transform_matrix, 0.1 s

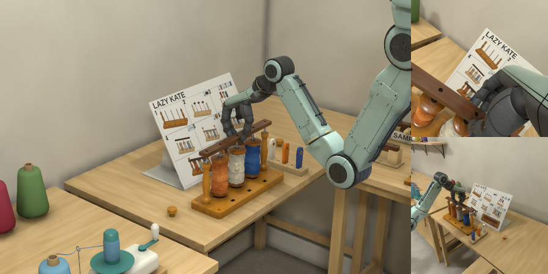R 608 104 202, 2 1 -100, 97 24 2, 25, tips 19 33 149, 30 77 150, 8 77 150, -14 51 68. Base. Camera -879 1332 1013, 74 -55 -39, -59 -80 1
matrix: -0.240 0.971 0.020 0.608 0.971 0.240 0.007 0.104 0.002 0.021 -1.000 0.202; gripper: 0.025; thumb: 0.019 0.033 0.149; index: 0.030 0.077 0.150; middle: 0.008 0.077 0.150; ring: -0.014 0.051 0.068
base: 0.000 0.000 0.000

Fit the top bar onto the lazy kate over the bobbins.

matrix: -0.240 0.970 0.031 0.608 0.971 0.239 0.009 0.103 0.001 0.033 -0.999 0.196; gripper: 0.010; thumb: 0.021 0.053 0.143; index: 0.029 0.066 0.147; middle: 0.008 0.069 0.146
